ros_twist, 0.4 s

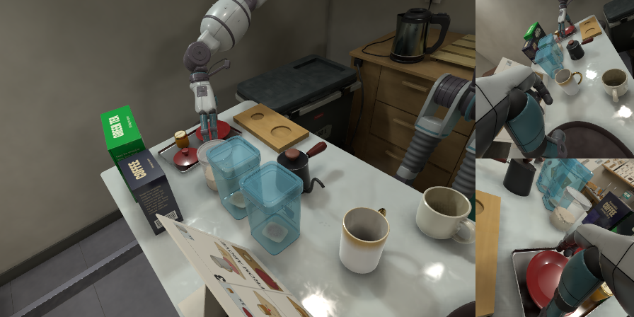R 638 -499 27, 3 6 -100, 57 82 6, 119, tips 21 -18 150, 30 133 152, 6 133 153. L 611 349 265, 0 1 -100, -34 94 1, 35, tips 23 -20 140, 23 -96 141, 8 -54 93. Base. Camera 1008 289 618, -38 -67 -65, -80 58 -14

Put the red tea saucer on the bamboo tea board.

right_twist: {linear: {x: 0.000, y: 0.000, z: 0.000}, angular: {x: 0.00, y: 0.00, z: 0.00}}
right_gripper: {position: 0.107}
right_thumb: {thumb_x: 0.000, thumb_y: -0.012, thumb_z: -0.007}
right_index: {index_x: 0.000, index_y: -0.009, index_z: 0.004}
right_middle: {middle_x: 0.000, middle_y: -0.014, middle_z: 0.001}
left_twist: {linear: {x: 0.000, y: 0.000, z: 0.000}, angular: {x: 0.00, y: 0.00, z: 0.00}}
left_gripper: {position: 0.035}
left_thumb: {thumb_x: 0.000, thumb_y: 0.000, thumb_z: 0.000}
left_index: {index_x: 0.000, index_y: 0.000, index_z: 0.000}
left_middle: {middle_x: 0.000, middle_y: 0.000, middle_z: 0.000}
cmd_vel: {linear: {x: 0.000, y: 0.000}, angular: {z: 0.000}}
